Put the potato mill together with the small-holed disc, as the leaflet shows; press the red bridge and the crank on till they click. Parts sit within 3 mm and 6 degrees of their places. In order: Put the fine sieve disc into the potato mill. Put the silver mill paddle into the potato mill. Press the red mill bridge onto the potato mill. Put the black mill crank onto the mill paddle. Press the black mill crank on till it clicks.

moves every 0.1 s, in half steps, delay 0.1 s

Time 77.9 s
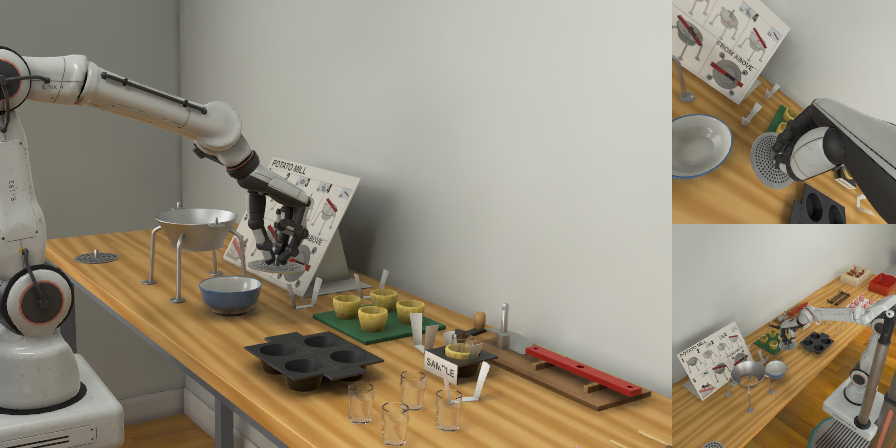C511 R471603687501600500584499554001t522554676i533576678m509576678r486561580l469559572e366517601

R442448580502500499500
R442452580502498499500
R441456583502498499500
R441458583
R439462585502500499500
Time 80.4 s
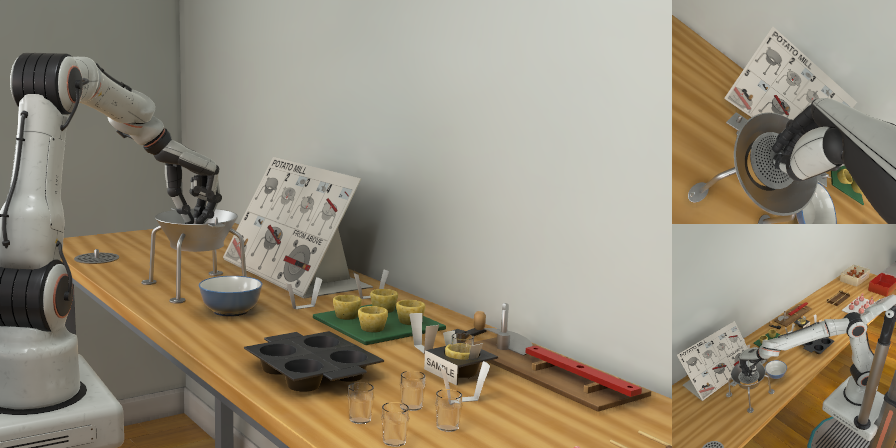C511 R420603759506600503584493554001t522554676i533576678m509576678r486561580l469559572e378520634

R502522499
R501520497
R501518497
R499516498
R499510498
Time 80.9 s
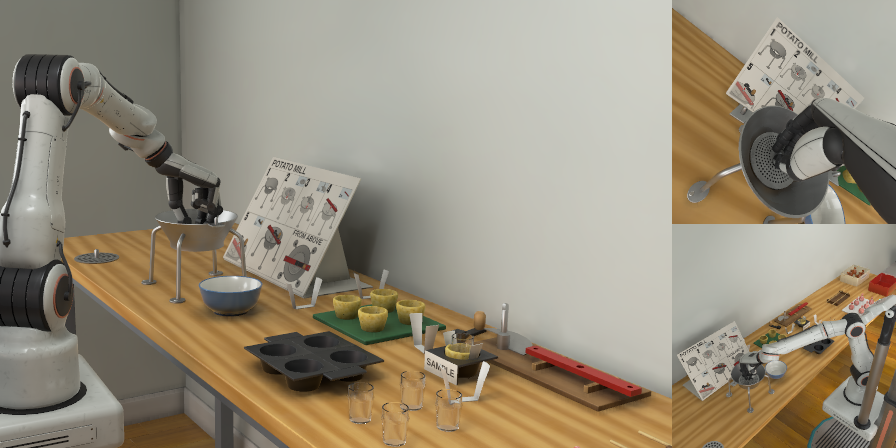C511 R421609759507600503584493554001t522554676i533576678m509576678r486561580l469559572e378521636

hold
hold
hold
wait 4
Rt500505498i500498499m500497498r499500501l500500501
Rt500500499i500503499m500503499r500497504l501499502
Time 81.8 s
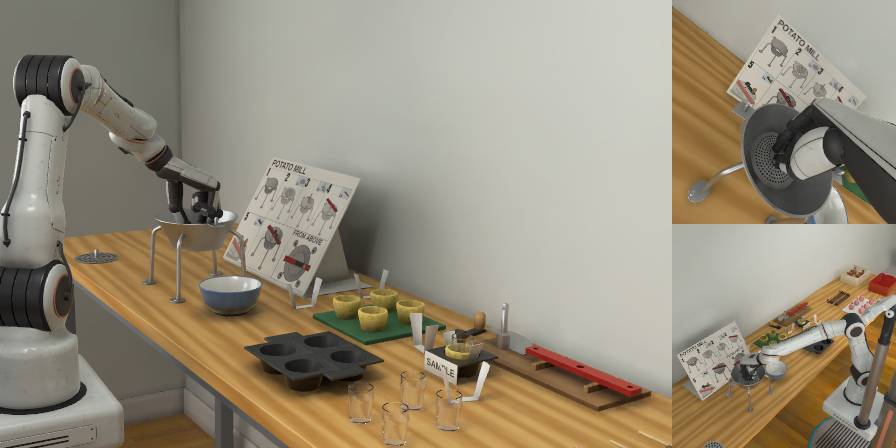C511 R421611760507600503584493554001t522554676i533576678m509576678r486561580l469559572e378521636

Rt499494500i500508500m500508500r500499507l501498506
Rt499493501i501510501m500510500r500498508l501497507
Rt499493501i500508501m500508500
Ri500504500m500504500
Ri500501500m500501500r500500503l501500502
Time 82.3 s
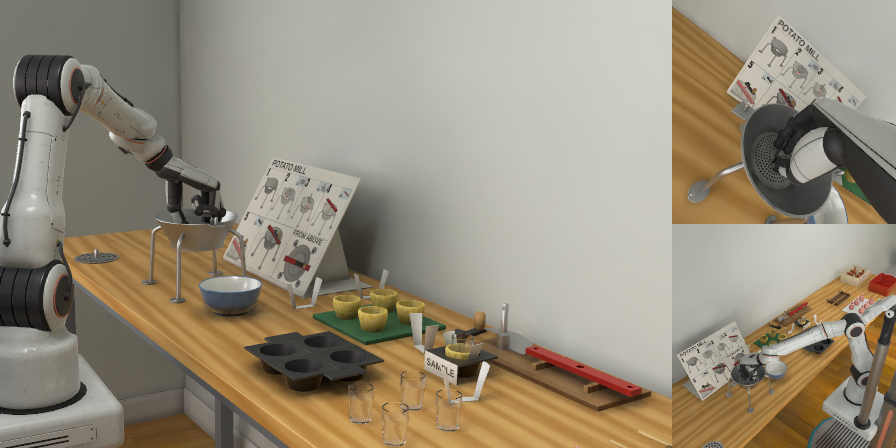C511 R421611760507600503584493554019t521547677i534587678m509587678r486558589l469556580e378521636

Rr500500503l501500502
Rr500500503l501500502
R499492498r500499502l500500503e501494502
R501482497r500499502e501482502
R501468497e501470502
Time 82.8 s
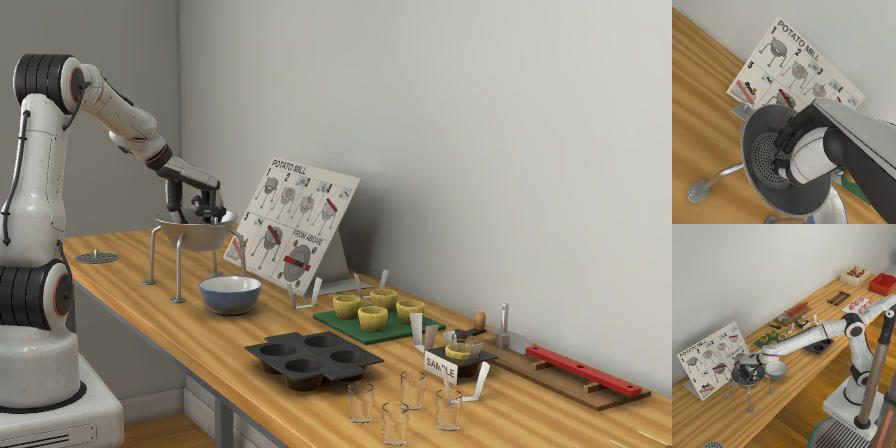C511 R421610760507600503584493554020t521546677i534587678m509587678r486558592l469556583e378520636

R499458496e500462500
R499446496e500458500
R499448498e500458500
R499454498e501460502
R499460498e501462504
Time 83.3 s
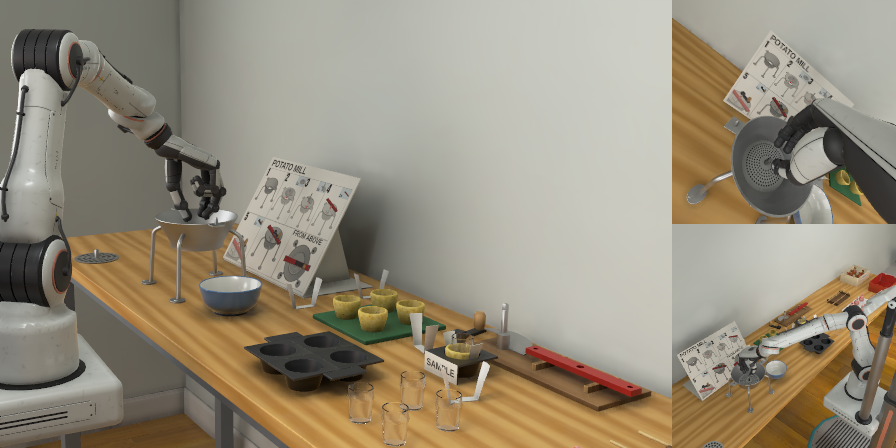C511 R421598759507600503584493554020t521546677i534587678m509587678r486557593l469556584e378510635

R501458497e501460502
R501456497e501460502
R501458497e501460502
R499460498e499460503
R499460498e499460503
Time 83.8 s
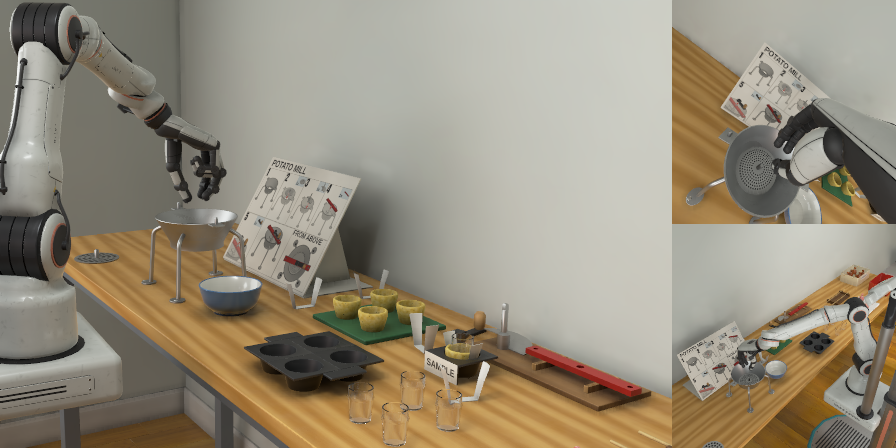C511 R421587760507600503584493554020t521546677i534587678m509587678r486557593l469556584e378499635

R499458496e501460502
R499456496e501460502
R499458498e501460502
R501460497e501460504
R501464497e501460504
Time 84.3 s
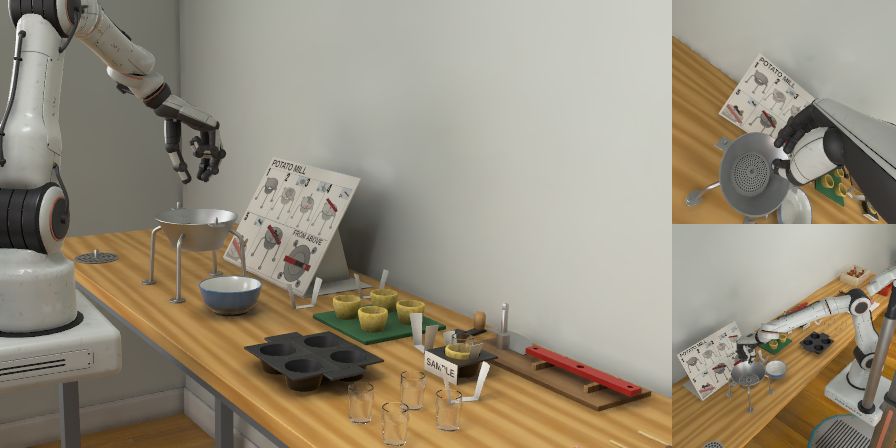C511 R421576760507600503584493554020t521546677i534587678m509587678r486557593l469556584e378488635

R501470497e500460506
R499484498
hold
hold
hold
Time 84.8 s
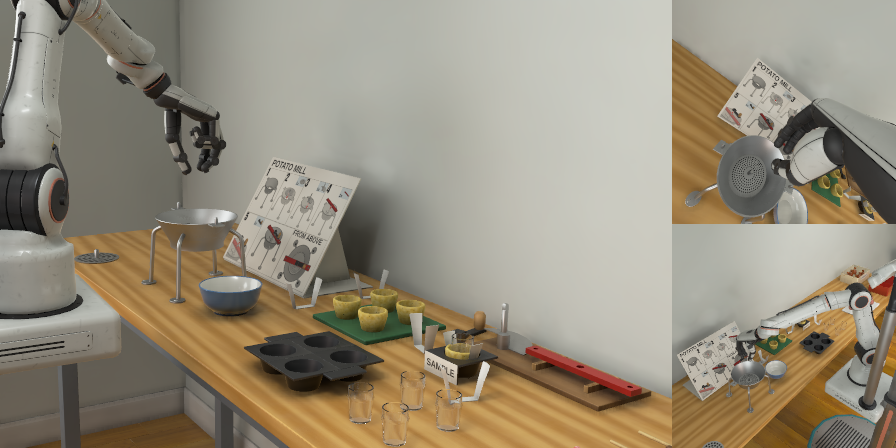C511 R421571760506600503584493554020t521546677i534587678m509587678r486557593l469556584e378481636

hold
hold
B501495500
B505484500
B510469500
B514456501
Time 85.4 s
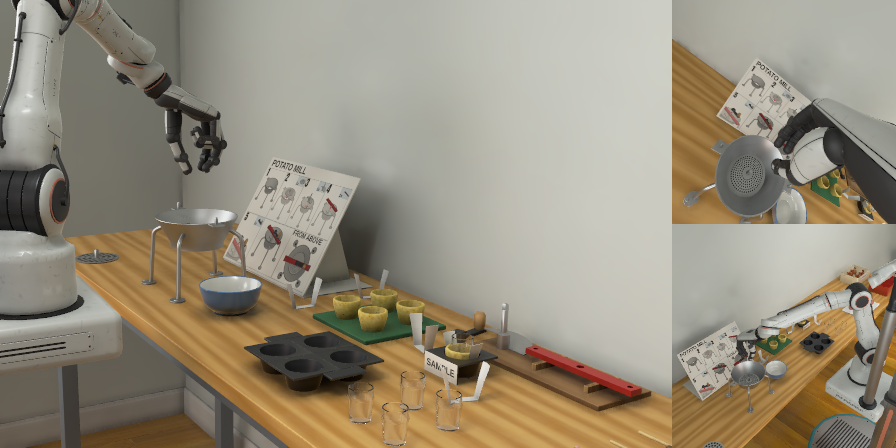C511 R422571758507600503584493554020t521546677i534587678m509587678r486557593l469556584e380481634

R504498494 B516449501
B515449500
B513455500
B510466500
B506482500
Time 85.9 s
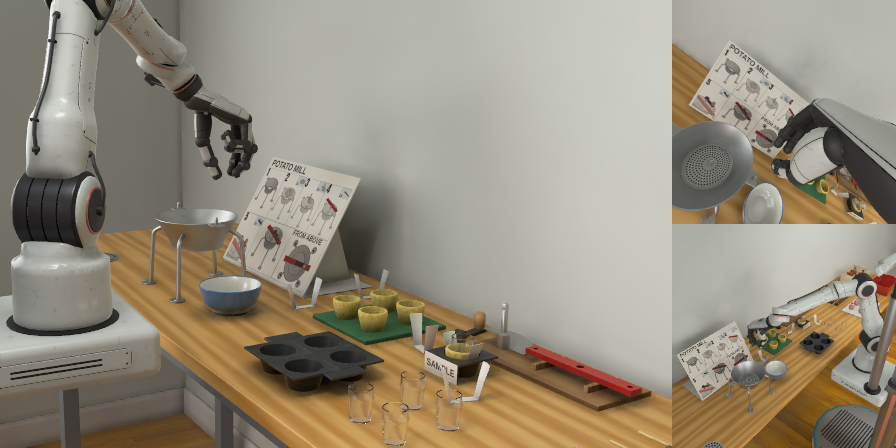C511 R442571739506600503584493554020t521546677i534587678m509587678r486557593l469556584e399481616

hold
hold
hold
hold
hold
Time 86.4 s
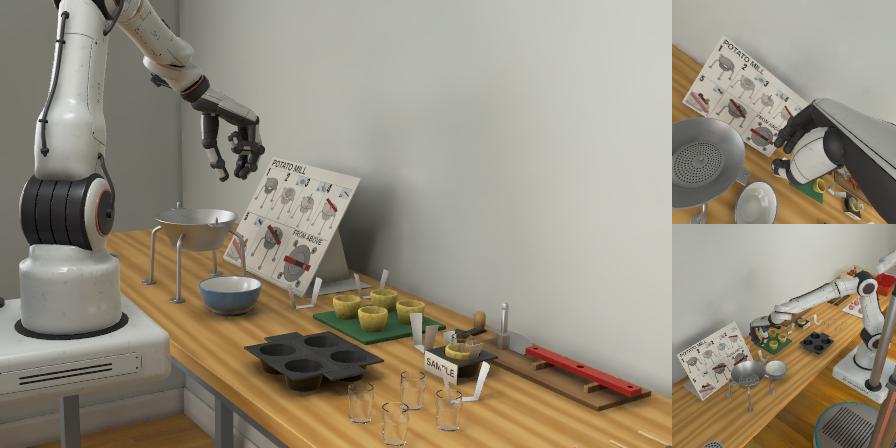C511 R445571736507600503584493554020t521546677i534587678m509587678r486557593l469556584e403481613

R525492481t500495500i500505500m500505500
R550488467t500492500i500507500m500507500
R573492453
R588502446
R592512440m500501500
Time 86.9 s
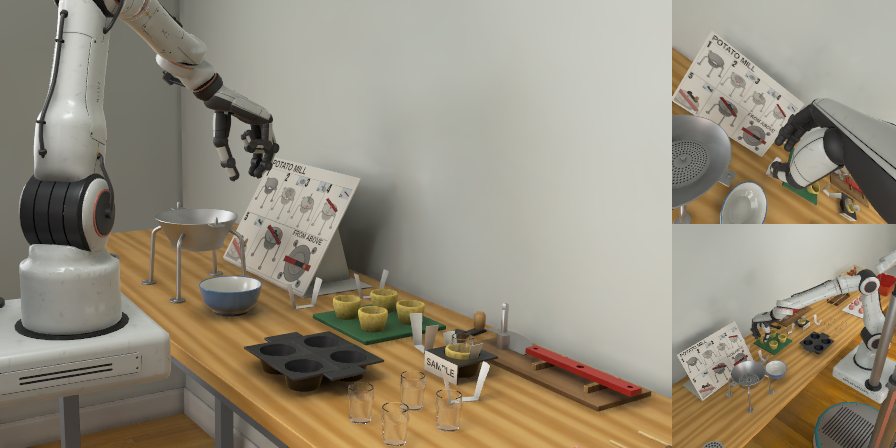C511 R454570730506600503584493554032t521539677i534593678m509593678r486557593l469556584e404480608

R592514440
R592514440
R595516442501502497500
R591516443
R592518440
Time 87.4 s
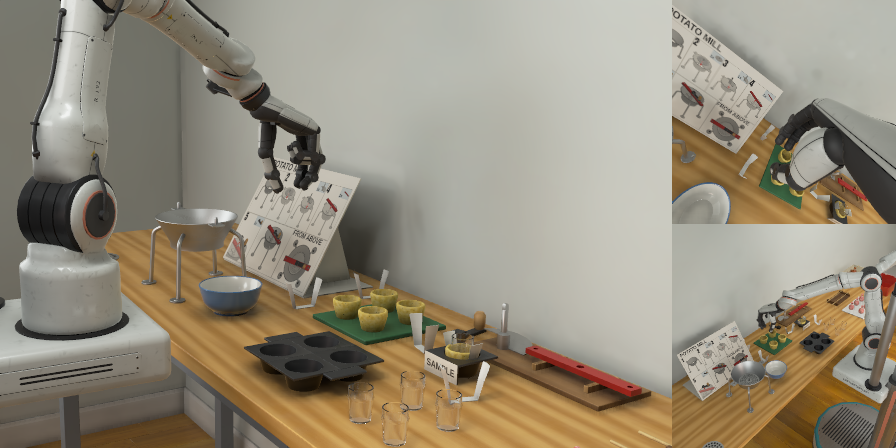C511 R482575714506600504584493554034t521538677i534594678m509594678r486557593l469556584e409479602

R592520440
R591522443l501499500
R591520443
R593520442
R592522440
